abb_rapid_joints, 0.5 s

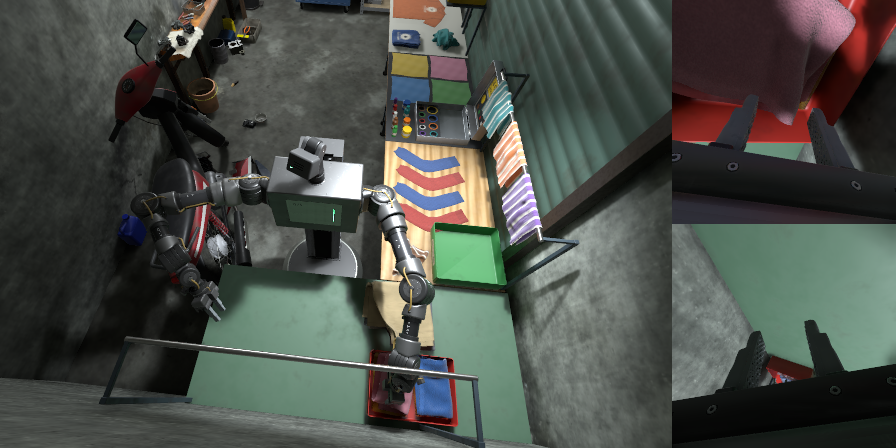R joints 104 71 -105 120 -48 0 41, 522 -334 1008, 44 43 -79, -87 -2 -50, 43. L joints 95 23 -125 45 -51 27 33, 733 348 905, 23 -13 -96, 97 2 23, 53. Torso joints 734. Base. Camera 771 124 2278, -48 -3 -88, -9 100 2
T_ROB_R: MoveAbsJ [103.9,71.1,-105.2,119.8,-48.0,-0.2,41.2], vmax, fine, tool0;
T_ROB_R: g_MoveTo 42.8;
T_ROB_L: MoveAbsJ [95.2,23.5,-125.3,45.0,-51.3,26.7,32.9], vmax, fine, tool0;
T_ROB_L: g_MoveTo 52.8;
Set_torso [733.5];
Set_base [0.0,0.0,0.0];

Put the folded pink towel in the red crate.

T_ROB_L: MoveAbsJ [90.1,17.4,-130.3,31.6,-49.4,35.5,31.0], vmax, fine, tool0;
T_ROB_L: g_MoveTo 55.8;
